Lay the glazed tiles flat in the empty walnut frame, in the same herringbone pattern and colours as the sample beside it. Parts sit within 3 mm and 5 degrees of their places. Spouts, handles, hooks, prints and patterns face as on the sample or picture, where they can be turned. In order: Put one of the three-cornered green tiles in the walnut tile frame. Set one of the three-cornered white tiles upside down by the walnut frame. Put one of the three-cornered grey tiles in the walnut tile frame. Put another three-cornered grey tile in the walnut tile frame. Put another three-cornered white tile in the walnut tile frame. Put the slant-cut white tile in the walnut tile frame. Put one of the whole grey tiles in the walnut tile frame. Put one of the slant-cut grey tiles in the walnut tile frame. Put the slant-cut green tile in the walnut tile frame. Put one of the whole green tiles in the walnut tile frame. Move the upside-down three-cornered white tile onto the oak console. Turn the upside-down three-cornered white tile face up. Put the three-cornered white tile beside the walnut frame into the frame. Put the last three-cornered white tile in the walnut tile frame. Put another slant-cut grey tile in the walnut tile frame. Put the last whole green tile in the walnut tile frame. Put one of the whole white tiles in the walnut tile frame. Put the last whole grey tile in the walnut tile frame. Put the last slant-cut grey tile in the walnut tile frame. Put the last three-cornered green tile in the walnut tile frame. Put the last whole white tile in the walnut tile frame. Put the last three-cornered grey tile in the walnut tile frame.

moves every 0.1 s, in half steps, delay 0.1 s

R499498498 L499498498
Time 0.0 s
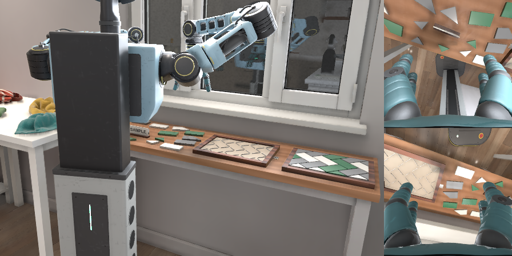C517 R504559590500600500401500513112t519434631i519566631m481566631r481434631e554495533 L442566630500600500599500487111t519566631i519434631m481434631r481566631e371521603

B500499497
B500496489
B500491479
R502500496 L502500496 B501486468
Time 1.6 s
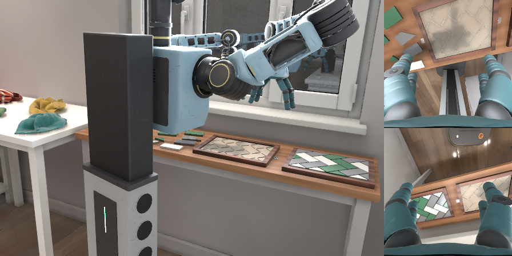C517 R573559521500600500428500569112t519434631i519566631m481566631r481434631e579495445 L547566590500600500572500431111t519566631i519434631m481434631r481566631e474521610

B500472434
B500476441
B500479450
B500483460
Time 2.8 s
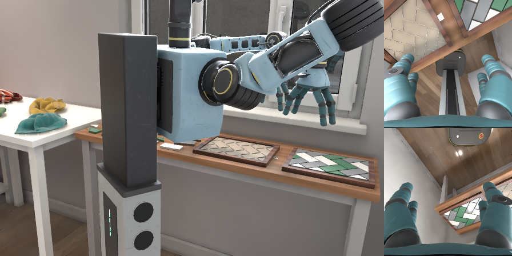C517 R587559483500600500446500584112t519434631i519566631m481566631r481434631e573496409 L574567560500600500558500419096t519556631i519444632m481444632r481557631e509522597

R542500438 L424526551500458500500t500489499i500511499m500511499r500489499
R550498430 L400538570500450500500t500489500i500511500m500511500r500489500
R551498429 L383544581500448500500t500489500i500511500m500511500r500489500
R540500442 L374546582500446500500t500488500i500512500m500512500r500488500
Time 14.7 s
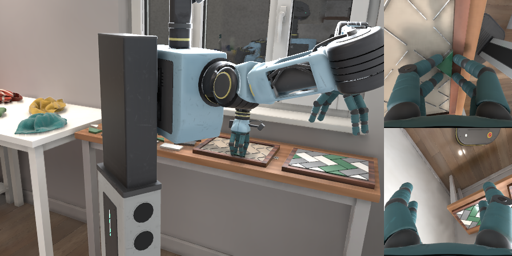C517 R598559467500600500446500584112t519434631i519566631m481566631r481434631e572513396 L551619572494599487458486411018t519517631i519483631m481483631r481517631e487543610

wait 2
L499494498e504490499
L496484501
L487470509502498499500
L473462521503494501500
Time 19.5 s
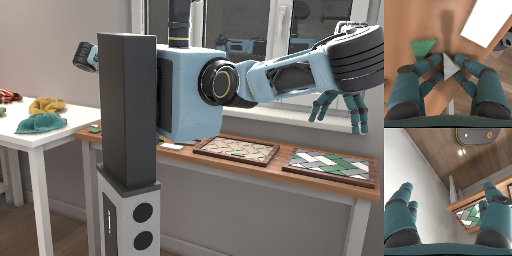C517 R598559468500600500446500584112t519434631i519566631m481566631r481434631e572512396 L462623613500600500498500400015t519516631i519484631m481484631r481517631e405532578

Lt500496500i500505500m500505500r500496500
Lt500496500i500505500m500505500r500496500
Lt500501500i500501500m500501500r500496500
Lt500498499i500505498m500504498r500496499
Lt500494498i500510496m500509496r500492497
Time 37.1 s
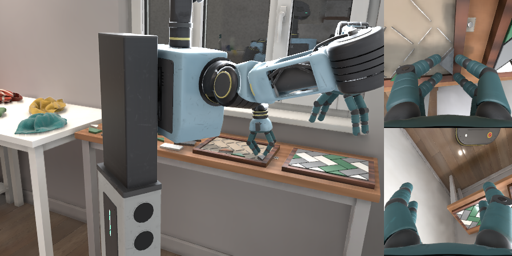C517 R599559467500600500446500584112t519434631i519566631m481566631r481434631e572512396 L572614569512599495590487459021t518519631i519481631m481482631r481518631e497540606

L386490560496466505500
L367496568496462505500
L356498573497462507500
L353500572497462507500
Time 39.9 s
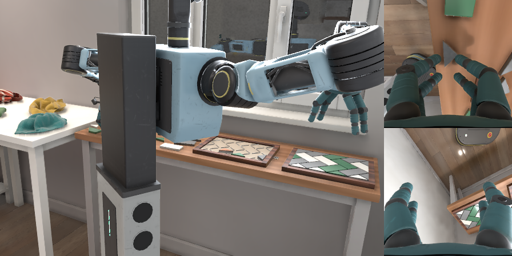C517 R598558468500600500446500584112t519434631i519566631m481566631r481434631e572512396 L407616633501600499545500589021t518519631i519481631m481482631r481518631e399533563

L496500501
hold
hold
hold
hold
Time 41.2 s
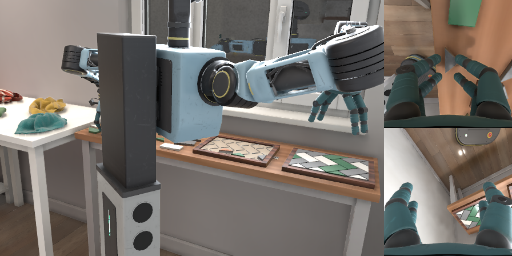C517 R598559468500600500446500584112t519434631i519566631m481566631r481434631e572512396 L406618633500600500543500590021t518519631i519481631m481482631r481518631e399534563

L500530500
L502526499
L502518499
L502510499
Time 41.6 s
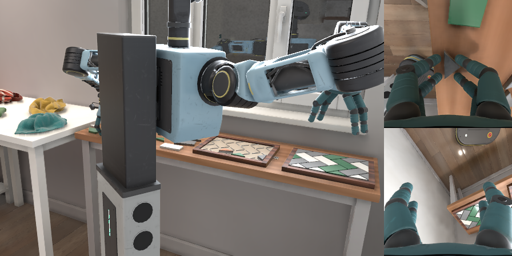C517 R598558468500600500446500584112t519434631i519566631m481566631r481434631e572512396 L406623633500600500543500590021t518519631i519481631m481482631r481518631e399535565

hold
hold
L499500498
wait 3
Lt500496500i500504500m500504500r500495500
hold
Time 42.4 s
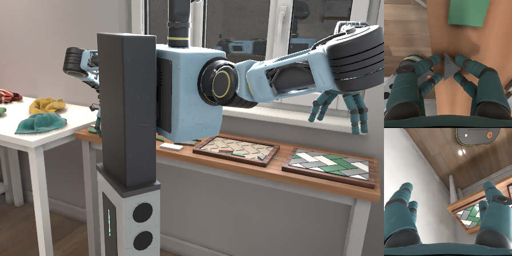C517 R598559468500600500446500584112t519434631i519566631m481566631r481434631e572512396 L406624633500600500543500590020t518518631i519482631m481482631r481518631e399535565

Lt500496500
Lt500496500i500504500m500504500r500495500
Lt500496500i500504500m500504500r500495500
Lt500498500i500501500m500499500r500495500
Lt500498499i500504498m500504498r500496498
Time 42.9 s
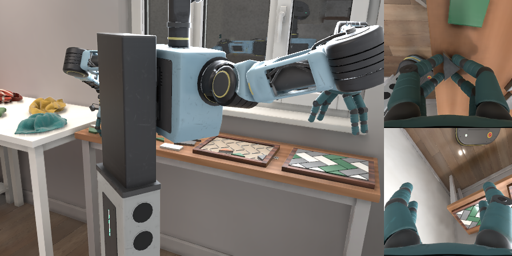C517 R598559468500600500446500584112t519434631i519566631m481566631r481434631e572512396 L406623633500600500543500590011t518513631i519485631m481486631r481513632e399535565

Lt500495497i500509496m500509496r500492496
Lt500492496i500513494m500515494r500488494
Lt500493497i500512495m500513495
Li500511496
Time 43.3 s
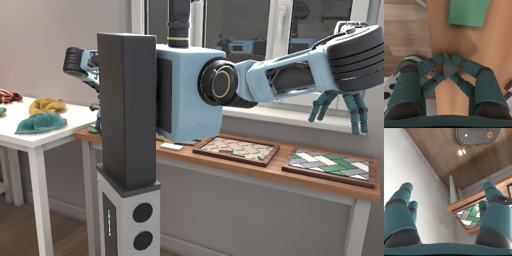C517 R598558468500600500446500584112t519434631i519566631m481566631r481434631e572512396 L406624633500600500543500590009t519512630i519487630m481487630r481511631e399535565

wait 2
L500488500
L502476499500498500500
L514458495500494500500e495488486
L532448493499488498500e494488484
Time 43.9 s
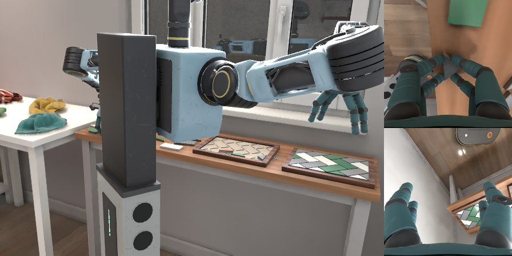C517 R598558468500600500446500584112t519434631i519566631m481566631r481434631e572512396 L406621633500600500542500591009t519512630i519487630m481487630r481511630e399534564

L564450488499480498500
L596458481498470497500
L627470474498466497500
L649480470498462497500e505492518
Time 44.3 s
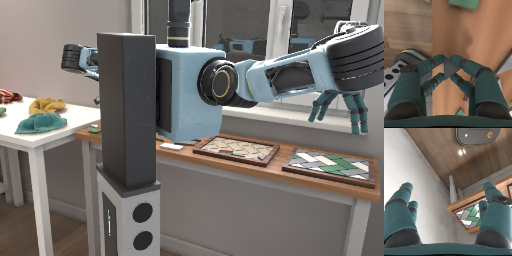C517 R598558468500600500446500584112t519434631i519566631m481566631r481434631e572512396 L418613631501600500530500595009t519512630i519487630m481487630r481511630e399531563

L659490468498462497500e511502538
L663496467497462495500e516510549
L663498467497464495500e526512567
L663500467497464495500e530516576
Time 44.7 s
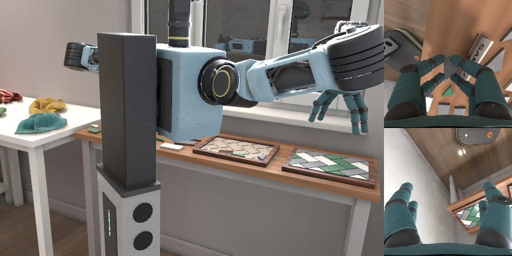C517 R598559468500600500446500584112t519434631i519566631m481566631r481434631e572512396 L445611626502600499508501600009t519512630i519487630m481487630r481511630e401531570

L663498467497462495500e542518587
L663498467497462495500e555514596
L663500467495462496500e569516603
L663500467495462496500
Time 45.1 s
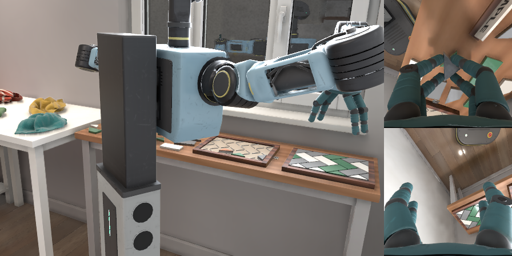C517 R598559468500600500446500584112t519434631i519566631m481566631r481434631e572512397 L473611620504600498486503599009t519512630i519487630m481487630r481511630e410534586

L663500467495462496500
L663500467497462495500
L665498466497462495500
L665498466497462495500
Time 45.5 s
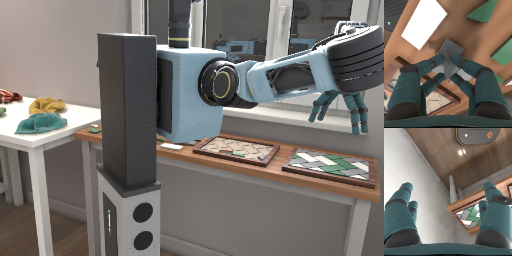C517 R598559468500600500446500584112t519434631i519566631m481566631r481434631e572512397 L501612615506600497464505593009t519512630i519487630m481487630r481511630e429535604

L665498466495464496500
L663498467495464496500e654500550
L663498467495462496500e658500534
L663498467497462495500e657500518
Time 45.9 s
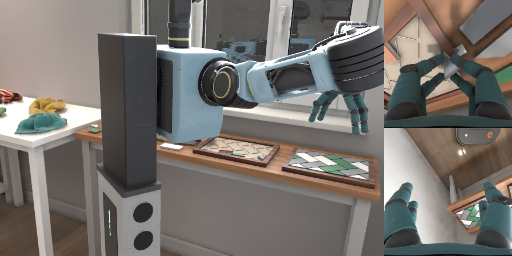C517 R598559468500600500446500584112t519434631i519566631m481566631r481434631e572512396 L530612609508600495445508583009t519512630i519487630m481487630r481511630e455536613

L663498467497462495500e658502502
L663498467495462496500
L665500469495462496500
L662504468495462496500
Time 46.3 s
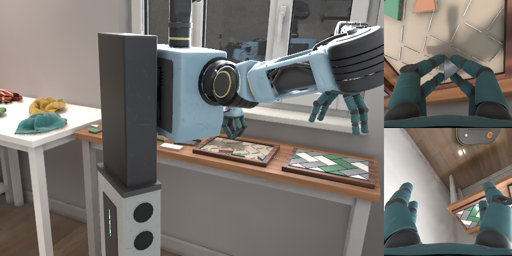C517 R598559468500600500446500584112t519434631i519566631m481566631r481434631e572512396 L558611604510599494428511568009t519512630i519487630m481487630r481511630e482537612

L650508469495462496500
L632510471497464495500
L599508479497470495500
L566506487498478497500
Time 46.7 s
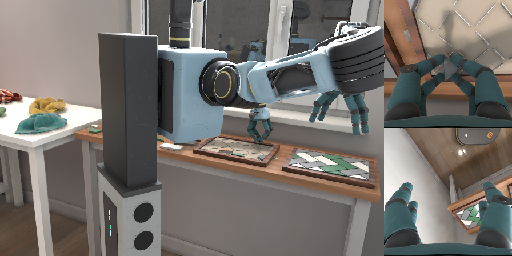C517 R599559467500600500446500584112t519434631i519566631m481566631r481434631e572513396 L583613599511599493415513550009t519512630i519487630m481487630r481511630e503540602

L534504494
L513500498501494497500
L503500501
hold
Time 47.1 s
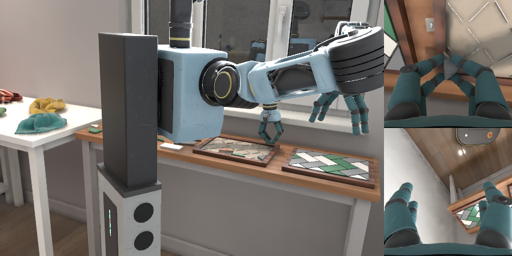C517 R598559467500600500446500584112t519434631i519566631m481566631r481434631e572513396 L589614597513599493411514544009t519512630i519487630m481487630r481511630e507541599

hold
hold
hold
L496498501
hold
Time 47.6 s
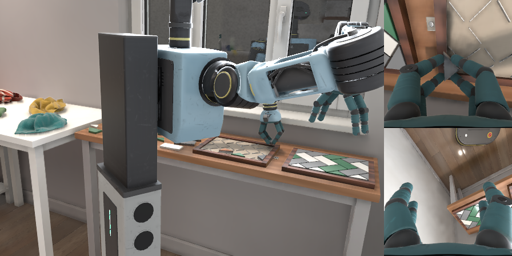C517 R598559467500600500446500584112t519434631i519566631m481566631r481434631e572513396 L589614597513599493411515544009t519512630i519487630m481487630r481511630e507541599

hold
L497498502
hold
hold
L497498499t500495499
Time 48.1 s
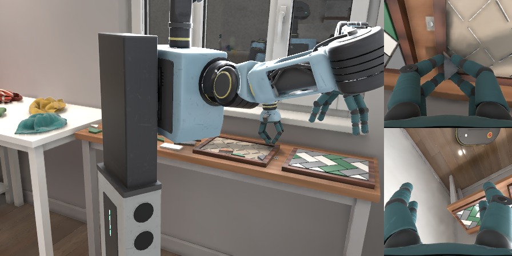C517 R598559467500600500446500584112t519434631i519566631m481566631r481434631e572513396 L589614598513599493411515544009t519512630i519487630m481487630r481511630e507541599

L497504499
L497512499
L497520499
L497522499
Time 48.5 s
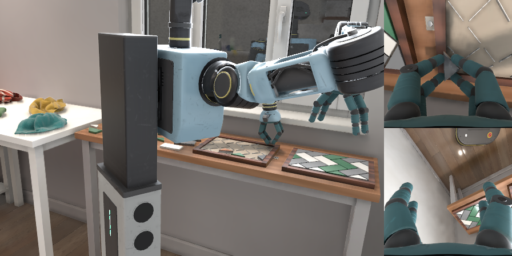C517 R598559467500600500446500584112t519434631i519566631m481566631r481434631e572513396 L589615598513599494411515544009t519512631i519487630m481487630r481511631e507542599

L497522499499502498500
L497516499
L497510499
hold
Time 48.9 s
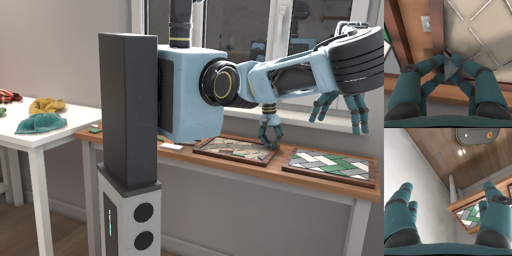C517 R598559467500600500446500584112t519434631i519566631m481566631r481434631e572513396 L589619598514599493412515544009t519512631i519487630m481487630r481511631e508544599

hold
hold
Lt500495498i501508497m501509496r501491496
Lt500498499i500503499m500503499r500497499
Lt500501500i500499500m500499500r500501500
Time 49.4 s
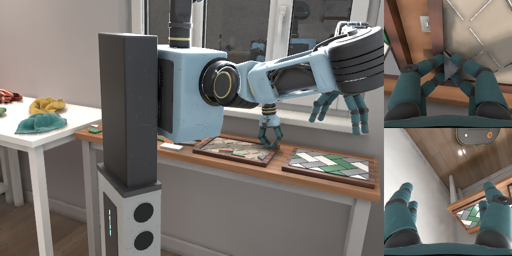C517 R598559467500600500446500584112t519434631i519566631m481566631r481434631e572513396 L589619597514599493412515544009t519512631i519487630m481487630r481512631e508544599

Lt500503500i500497500m500497500r500503500
Lt500503500m500497500
hold
Lt500502500i500501500m500499500r500502500
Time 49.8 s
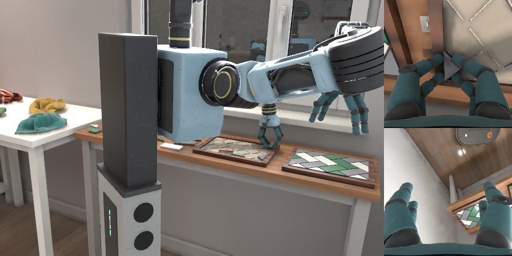C517 R598559467500600500446500584112t519434631i519566631m481566631r481434631e572513396 L589619597514599493412515544015t519515631i519484630m481484630r481514631e508544599

Li500499500r500502500
Lm500499500r500502500
Lt500501500
hold
Lr500501500
Li500499500
L497492499
L496484501
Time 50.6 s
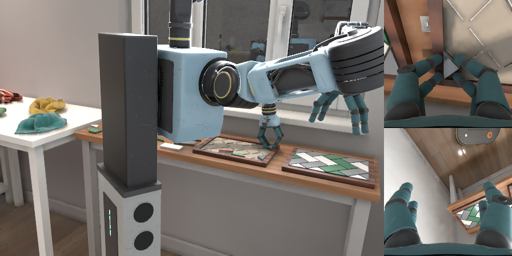C517 R598559467500600500446500584112t519434631i519566631m481566631r481434631e572513396 L589619597514599493412515544018t519517631i519483630m481483630r481517631e508544599

L485470503
L470460506501498502500
L442452510502498503500
L412450513
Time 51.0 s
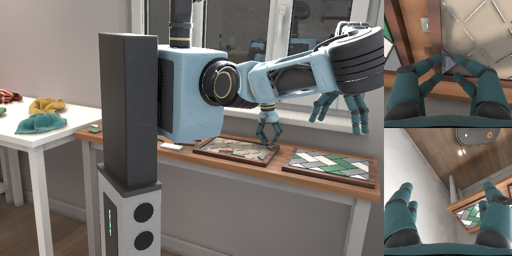C517 R599559467500600500446500584112t519434631i519566631m481566631r481434631e572513396 L585613598513599494411515544019t519517631i519482630m481483630r481517631e503540602

L384456521502500506500
L364468524502498506500
L354482523501498509500
L353492525
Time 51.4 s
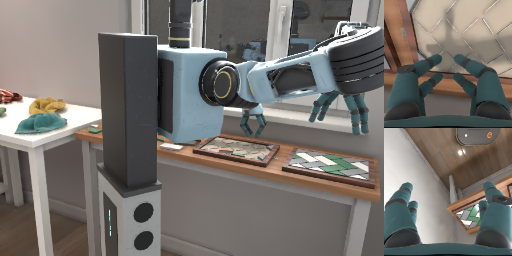C517 R598559468500600500446500584112t519434631i519566631m481566631r481434631e572513396 L564607602511599496411512543019t519517631i519482630m481483630r481518631e483536612

L351498523500498507500
L353500525502498506500
L351500523503498508500
L353500525503500508500
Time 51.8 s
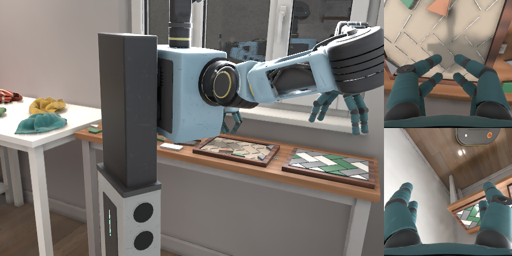C517 R598559468500600500446500584112t519434631i519566631m481566631r481434631e572513396 L539607606508600497410509542019t519517631i519482630m481483630r481518631e460535614

L353500525501500509500
L353502525501500509500
L351502523501498509500
L354500523503498508500
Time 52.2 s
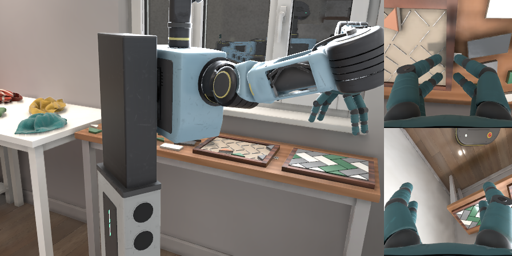C517 R598559468500600500446500584112t519434631i519566631m481566631r481434631e572512396 L514607611505600498409505542019t519517631i519482630m481483630r481518631e437535608

L365500521503498508500e391502431
L380500518e409506433
L410500513502498506500
L436500509
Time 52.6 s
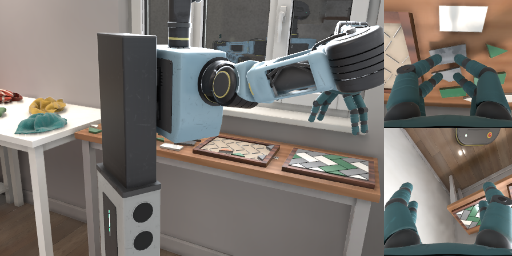C517 R598559468500600500446500584112t519434631i519566631m481566631r481434631e572512396 L493607614502600500409502541019t519517631i519482630m481483630r481518631e419536597

L467500505
L485500503
hold
hold
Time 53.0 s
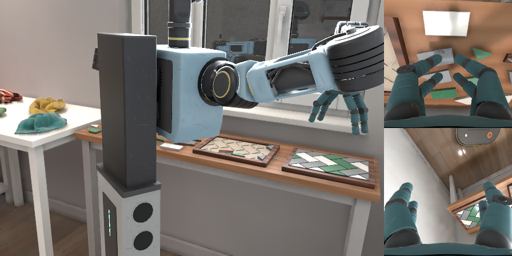C517 R598559468500600500446500584112t519434631i519566631m481566631r481434631e572512397 L489607615500600500409500541019t519517631i519482630m481483630r481518631e417536594

hold
B500504500
B500515500
B499531499
B499544498
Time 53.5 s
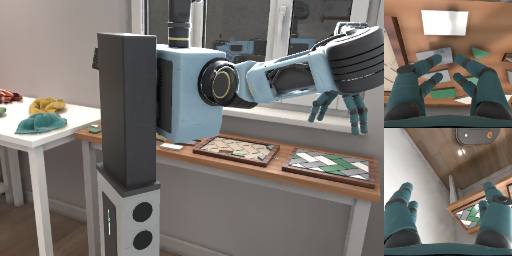C517 R597559469499600501446499584112t519434631i519566631m481566631r481434631e568512402 L488606617500600501409500541019t519517631i519482630m481483630r481518631e414536599

B499550498
B499549499
B499542499
B500529499
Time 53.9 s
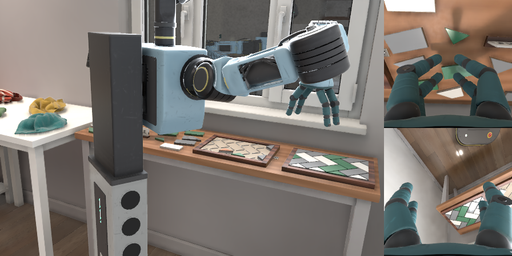C517 R583558490500600499447501585112t519434631i519566631m481566631r481434631e557512418 L474607638501600499409501541019t519517631i519482630m481483630r481518631e403536616

B500513499
hold
hold
hold
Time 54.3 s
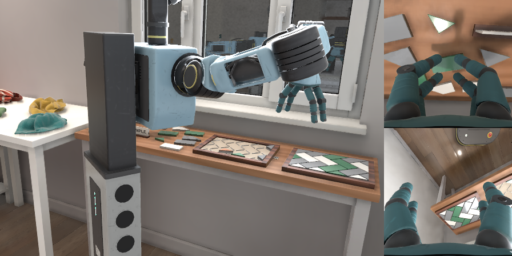C517 R582559491500600500447500585112t519434631i519566631m481566631r481434631e555513420 L474607640500600500409500541019t519517631i519482630m481483630r481518631e402536619

hold
hold
hold
hold
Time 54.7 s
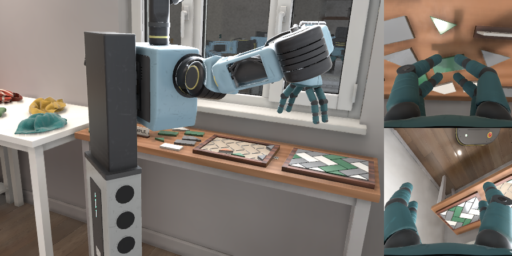C517 R582558492500600500447500585112t519434631i519566631m481566631r481434631e555512420 L474607640500600500409500541019t519517631i519482630m481483630r481518631e402536619

hold
hold
hold
hold
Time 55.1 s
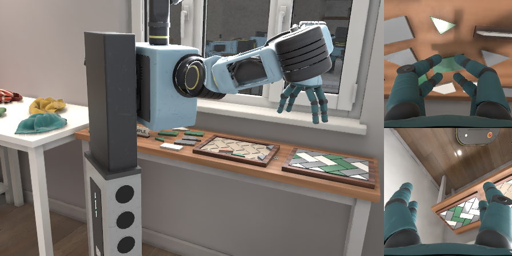C517 R582559491500600500447500585112t519434631i519566631m481566631r481434631e555512420 L474607639500600500409500541019t519517631i519482630m481483630r481518631e402536619

L488500508t500502500i500499500m500498500r500502500
L475502517
L452506537r500501500
L430508554500498500500
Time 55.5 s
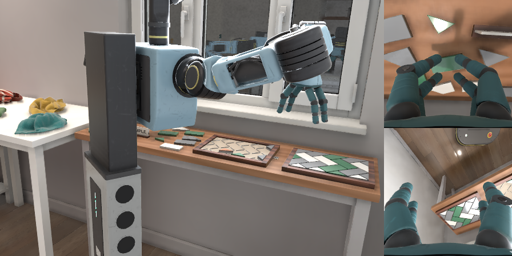C517 R582559491500600500447500585112t519434631i519566631m481566631r481434631e555512420 L471607641500600500409500541021t519519631i519482630m481481631r481519631e400535617

L408512574e467500462
L392514587e471504464
L385514594e479504473
L383514595501498502500e485500481
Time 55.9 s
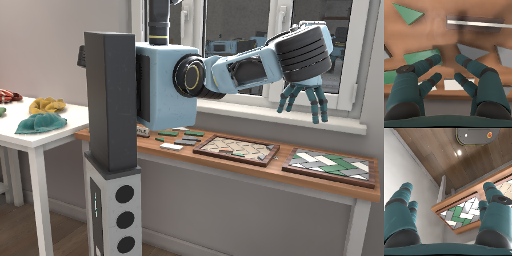C517 R582559491500600500447500585112t519434631i519566631m481566631r481434631e555512420 L456609655501600499409501541022t519519631i519481630m481481631r481519631e395536611

L382514594e493500490
L382514594e501504502
L383514595503498501500e509508510
L382516597e517506522
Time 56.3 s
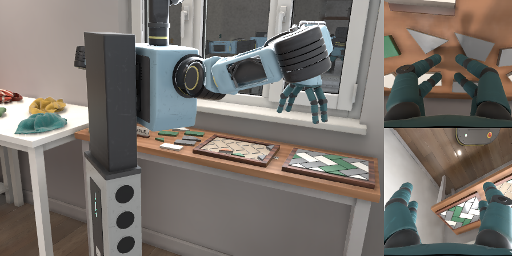C517 R582559491500600500447500585112t519434631i519566631m481566631r481434631e555512420 L436612671501600499408501540022t519519631i519481630m481481631r481519631e394536611

L383514595503498501500e527506533
L385516594502498503500e539508544
L394514586
L406512578502498503500
